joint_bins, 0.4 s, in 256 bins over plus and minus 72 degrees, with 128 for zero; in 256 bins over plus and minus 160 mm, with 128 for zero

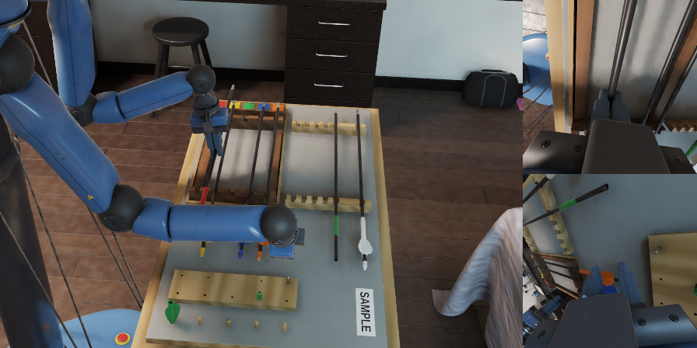R joints 2 24 72 38 -92 4, 597 -95 121, 7 61 -79, -3 -79 -61, 26. L joints 11 -12 121 1 -101 78, 384 272 104, 15 1 -99, 99 -1 15, 8. Torso joints 793. Base. Camera 626 -1285 1229, -6 79 -61, 100 9 1

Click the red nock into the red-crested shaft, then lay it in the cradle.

120 132 126 98 125 132 71 128 117 125 128 142 129 0 128 128 128 128
